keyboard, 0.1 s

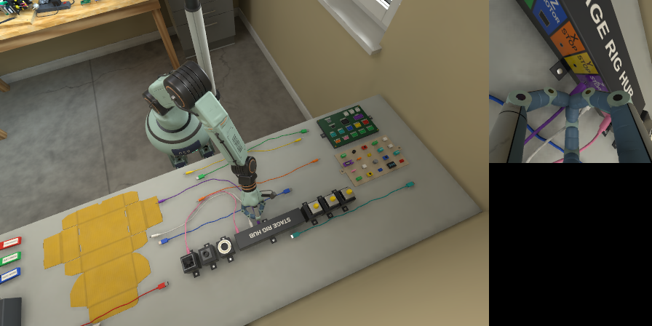R 8 985 228, 18 79 -58, -70 -31 -64, 0, tips 0 -9 133, 5 3 130, -7 7 135. Base. Camera 1019, -4 90 44, 100 4 0

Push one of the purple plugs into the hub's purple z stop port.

> s1 z12
